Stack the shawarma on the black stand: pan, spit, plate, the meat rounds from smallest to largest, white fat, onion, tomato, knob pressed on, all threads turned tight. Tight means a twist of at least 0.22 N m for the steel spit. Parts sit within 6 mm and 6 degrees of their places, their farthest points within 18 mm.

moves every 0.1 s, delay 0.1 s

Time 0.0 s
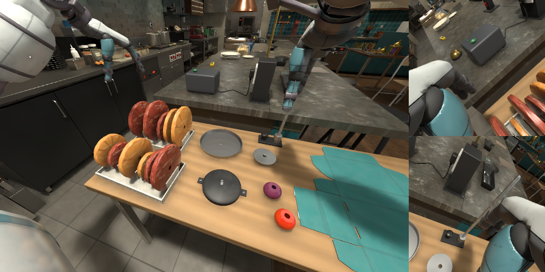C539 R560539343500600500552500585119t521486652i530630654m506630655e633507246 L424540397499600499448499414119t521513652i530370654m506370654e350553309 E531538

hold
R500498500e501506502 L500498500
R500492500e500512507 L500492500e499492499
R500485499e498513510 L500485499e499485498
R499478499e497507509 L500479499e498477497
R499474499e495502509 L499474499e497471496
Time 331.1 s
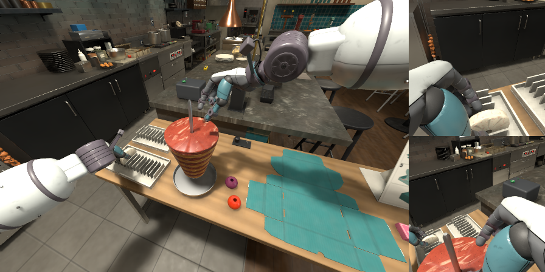C542 R505558353446582481467500595030t521523653i522593655m508555593e641499276 L403635365520587546592500460036t522470653i530414655m506413654e341593243 E506541

R531458512 L501503502
R529457510 Lt500496500i500505500m500505500
R526458509e507497488 Lt500496500i500505500m500505500
R518464506e503493491 Li500505500m500505500
R509473504e500494496 Lt499496500i500505500m500505500
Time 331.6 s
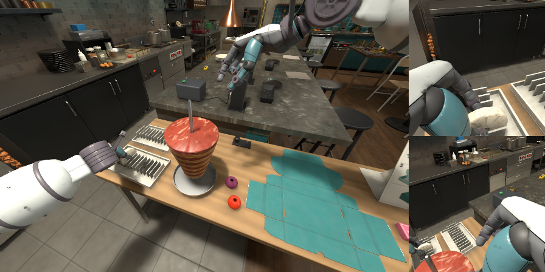C542 R519538358446582481467500595030t521523653i522593655m508555593e646501269 L403636366520587546592500460024t522465653i530421655m506420654e342593244 E506541

R502486502e499498500 Lt499496500i500505500m500505500
R500495501e499498500 Lt500496500i500501500m500505500
Lt500499500i500499500m500499500
Lt501494499i500505499m500502499
Lt501488496i500510497m500504498
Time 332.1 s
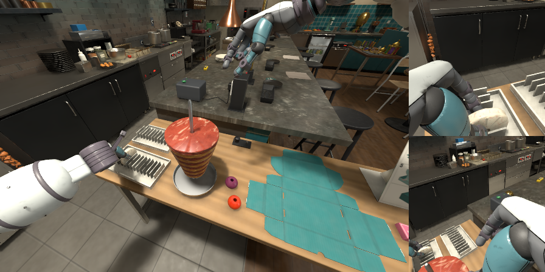C542 R522531359446582481467500594030t521523653i522593655m508555593e646499268 L403636366520587546592500460016t521461653i530424655m506425655e342593244 E506541

R500500500 Lt502483495i500513496m501507497
L500495500
L500485500t501484495i499512496m500507498
L500472500m500506498e495486505
L500461500e494482508
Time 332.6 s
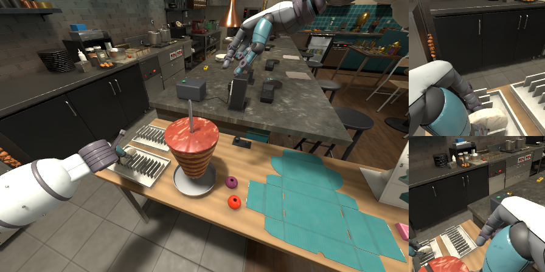C542 R522531359446582481467500594030t521523653i522593655m508555593e646499268 L403634366520587546592500460012t522459653i530427654m506426654e342593244 E506541

L499459500498500496500
L499465499494502490500
L499469498492503485500
L501470497491503483500
L505466495491503482500e492478499
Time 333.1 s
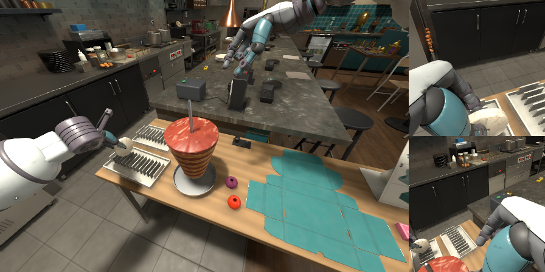C542 R522531359446582481467500594030t521523653i522593655m508555593e646499268 L403616365531587540590487459012t521459653i530427654m506426654e338583246 E506541

L508461493492503482500
L511457491492503482500
L514455490492504481500
L518452490492504481500
L521452490493504482500
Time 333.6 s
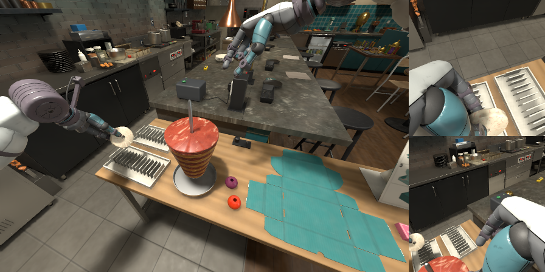C542 R522531359446582481467500594030t521523653i522593655m508555593e646499268 L410595361559577525578453459012t521459653i530427654m506426654e335575246 E506541

L525452490493504483500
L528453490492504483500
L531454491492505483500
L533457492492505483500
L536459493491505483500
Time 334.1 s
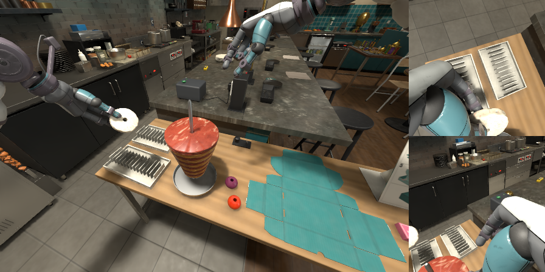C542 R522531359446582481467500594030t521523653i522593655m508555593e646499268 L425568354582556510555425463012t521459653i530427654m506426654e340577260 E506541

L538461495490505483500e513495533
L541464497489506483500e514495533
L541467498489506484500e521503537
L543472499488506484500
L543476501488505484500
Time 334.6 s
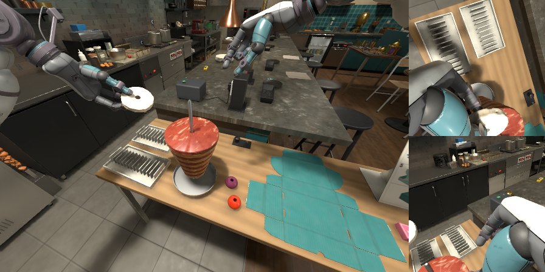C542 R522531359446582481467500594030t521523653i522593655m508555593e646499268 L444549351594533495531409473012t521459653i530427654m506426654e347577274 E506541

L545482501487505484500
L547488500487505485500
L549497499488504487500
L549506497490503490500
L543513495493502493500e524523512
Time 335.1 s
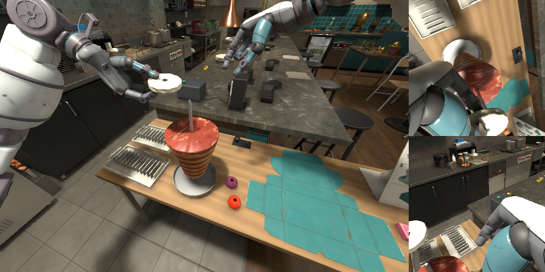C542 R522531359446582481467500594030t521523653i522593655m508555593e646499268 L468540350598505483504400494012t521459653i530427654m506426654e363584291 E506541

L531514495497501496500
L518510496499500498500
L506505498
hold
L499500500
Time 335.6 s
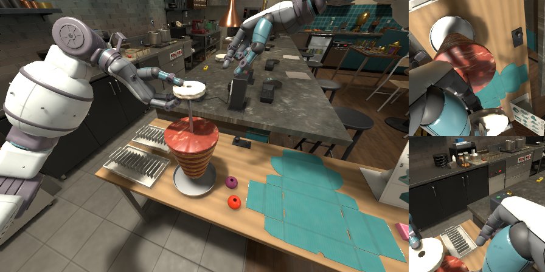C542 R522531359446582481467500594030t521523653i522593655m508555593e646499268 L482545348598497481498400501012t521459653i530427654m506426654e370592294 E506541

hold
L500504500
L499510498499500500500
L499514497
L499513498
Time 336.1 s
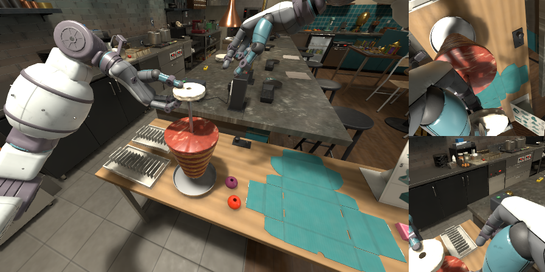C542 R522531359446582481467500594030t521523653i522593655m508555593e646499268 L482547348598497481498400501012t521459653i530427654m506426654e369593292 E506541

L499511500500500501500
L499508500501500504500
L500507500502500507500
L501506500502500508500
L501508500501500507500
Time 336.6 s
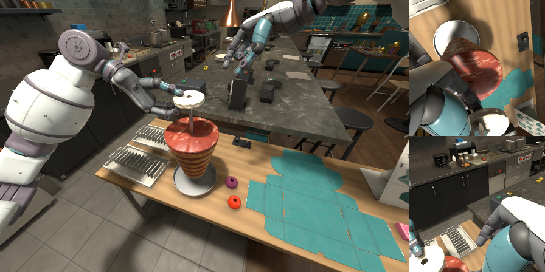C542 R522531359446582481467500594030t521523653i522593655m508555593e646499268 L482552348598504481504400499012t521459653i530427655m506426655e368592292 E506541

L500511501
L500510501t501492498i500505498m500503499
L500507500t500499500i500499500m500499500
L500504500t500501500
Li500499500m500499500
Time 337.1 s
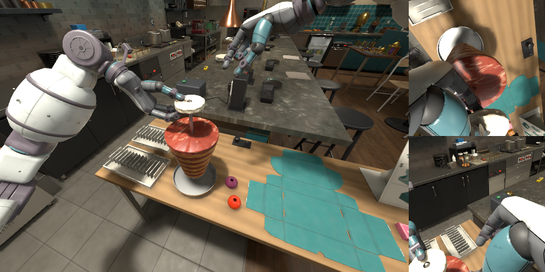C542 R522531359446582481467500594030t521523653i522593655m508555593e646499268 L482556348598508481508400499014t521460653i530426655m506426655e368592292 E506541

Li500499500m500499500
Lt500500499m500498500
Lt500503500i500495500m500495500
Lt501508500i500491500m500491500
Lt501512500i500488500m500489500
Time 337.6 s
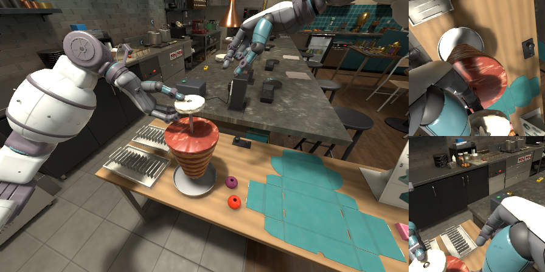C542 R522531359446582481467500594030t521523653i522593655m508555593e646499268 L482556348598508481508400499022t521464653i530422655m506421655e368592292 E506541

Li500490500m500491500
Lt500504500
hold
R494502498t500504500i500496500 L496500501t500499500
R482505494i500497500m500500499 L488500502
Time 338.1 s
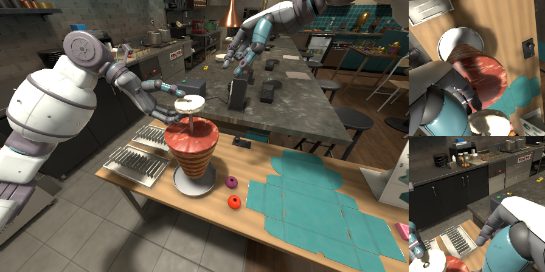C542 R522531359446582481467500595030t521523653i522593655m508555593e646499268 L482556348598508481508400499043t522474653i530411655m506411655e368592292 E506541

R468508489t501509499i501492499m500500497 L476498504
R457511486t500502500i500498500m500499500e482483513 L465496506
R451513483t500504499i500495499m500499500e478481516 L457493508
R450514482t500498500i500502500m500500502e477490522 L453490509
R458518485e480497522 L453488509
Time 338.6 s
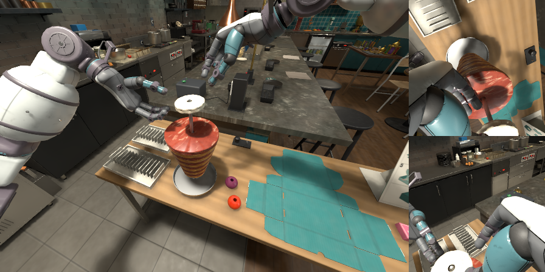C542 R502536352446582481467500594019t522530653i522586654m509554592e639493274 L466554351598508481508400499042t522474653i530411655m506411655e361589287 E506541

R471526490 L455489509
R485529495 L461490508
R494525498 L470491506e484482489
R499524499 L483495503e486482490
R501529499 L492498501
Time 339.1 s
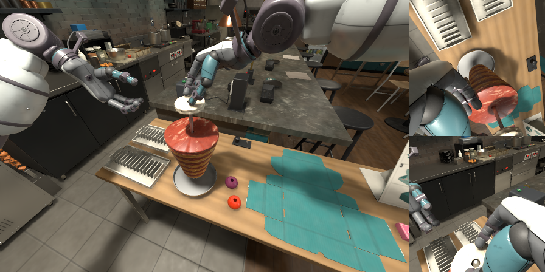C542 R491548348446582481467500594023t522528653i523588654m509554593e632493282 L446549354598508481508400499042t522474653i530411655m506411655e353582280 E506541

R501538500t499503500i500498500m500500499e499510507
R501545501t499508499i500492499m500500496e497512509
R501543501t499513498i501487498
R501534500t498511498m500500496
R501524500t497505499i500495499
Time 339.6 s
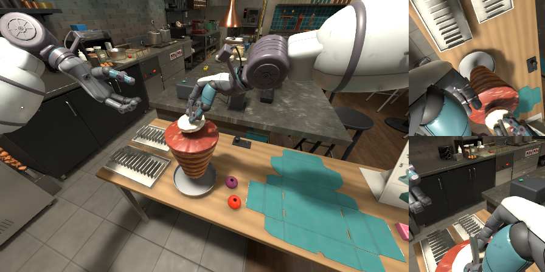C542 R491566348446582481467500594009t525537652i524580653m509554589e632498285 L445549355598508481508400499042t522474653i530411655m506411655e351579279 E506541

R501519500t497495501i499504501m500500501
R501514501t497488502i498511502m500500503
Rt497486502i498513502m500499504 L500500501
Rt497487501i498512501m500500503
Rt497489501i498509501
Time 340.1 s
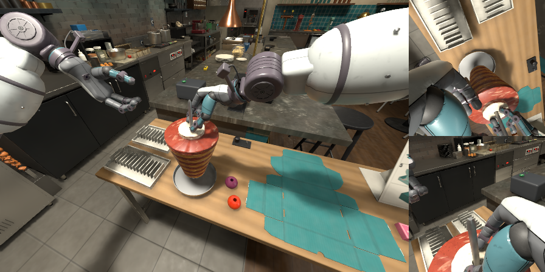C542 R491572348446582481467500594022t523528653i522588654m509554592e632502287 L445549355598508481508400499042t522474653i530411655m506411655e351579279 E506541

Ri499507500
R506498503t498494500i499506500e502496496
R515492506t498494500i499506500e509495489
R528488510t499497499i500503500e517500482
R542487514500501500500t500501500i500498500e525507476
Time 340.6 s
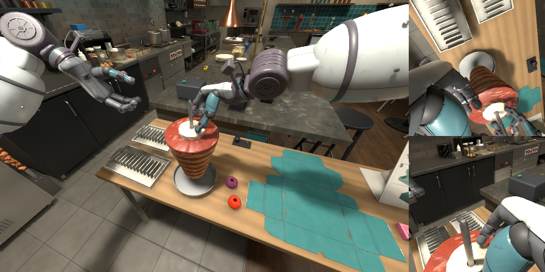C542 R495570350446582481467500594036t520519653i521597655m509554592e633501285 L445549355598508481508400499042t522474653i530411655m506411655e351579279 E506541

R550496514500503500500t501498500i500502500e528513473
R551509512499505499500t501495500i500505500e527515474
R547525509499508498500t501491500i500509500e523515477
R540534506499511498500t500491500i500509500e518513481
R532543501499513498500t500494500e514514486
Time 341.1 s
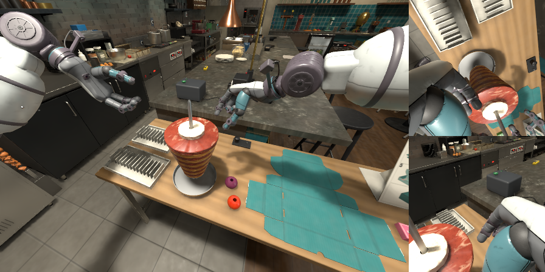C542 R519574356445582486476501597045t521513653i521603655m509554592e646507273 L445549355598509481508400499042t522474653i530411655m506411655e351579279 E506541

R524548497499515497500
R516552493500517496500
R509554489500518496500
R504554486500518496500e504540509
R502554483500518497500e500540511 Le500499500
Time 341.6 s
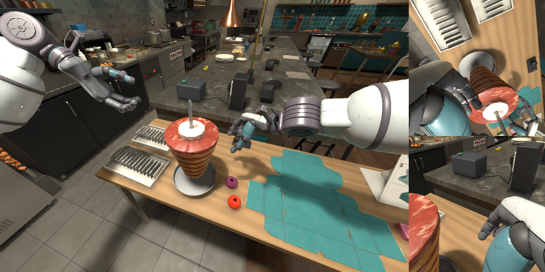C542 R529600353447585500505503600051t521509653i521607655m509554592e652520269 L445549355598509481509400499042t522474653i530411655m506411655e351579279 E506541

R501552481501517497500e498540511
R502551479501516497500e496540511
R505551477501515497500e495540509
R508550476501514497500e496538506
R509544479500512498500e496533504
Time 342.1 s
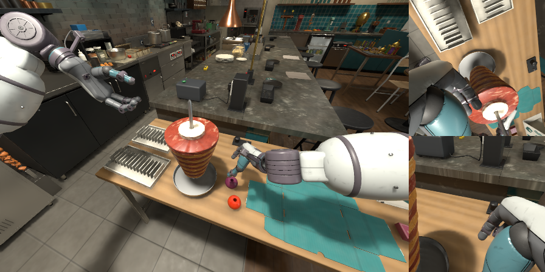C542 R532628344454587515533501594051t521509653i521607655m509554593e651541274 L445549355598509481508400499042t522474653i530411655m506411655e351579279 E506541

R508534486500509498500e497525503
R506521492500505499500e497516501
R502509497500502499500
hold
hold
